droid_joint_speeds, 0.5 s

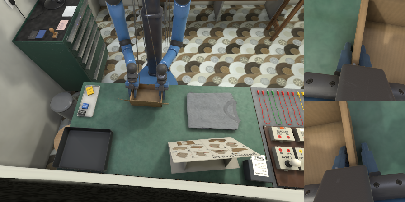R joints -19 -2 109 -13 -79 20, 511 -113 22, 52 -5 -85, -3 -100 4, 29. L joints -19 -2 108 -13 -77 15, 517 115 24, 54 4 -84, -3 -100 -7, 15. Torso joints 653. Base. Camera 1070 141 1088, -44 -9 -90, -8 100 -6

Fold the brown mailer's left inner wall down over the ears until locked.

[0.00, 0.00, 0.01, 0.00, -0.01, 0.00, 0.58, 0.00, 0.00, 0.01, 0.00, -0.01, 0.00, 0.57, 0.000, 0.000, 0.000, 0.000]
